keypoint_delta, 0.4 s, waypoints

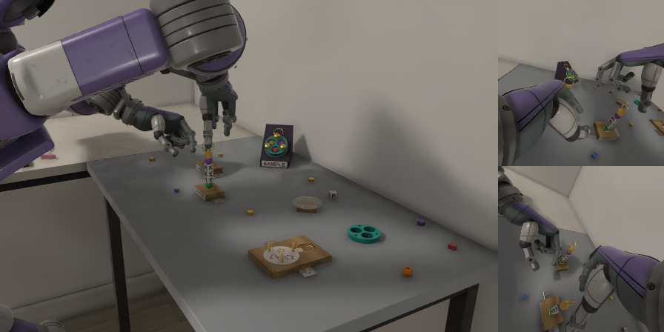R -71 290 1001, 0 100 0, 24 0 97, 66, tips 9 -19 120, 19 31 93, 4 93 125, -10 40 66. L -149 336 1048, 48 61 -63, -79 0 -61, 16, tips 15 -25 124, 15 -69 125, 6 -43 73, -10 -40 65. Base. Camera 1214, 0 34 94, 100 0 0

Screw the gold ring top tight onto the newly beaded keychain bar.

R500500500499500496501500504t500500500i500500500m500500500r500500500 L557528424508490496513490504t500503501i500498501m500500501r500500501 B500500500
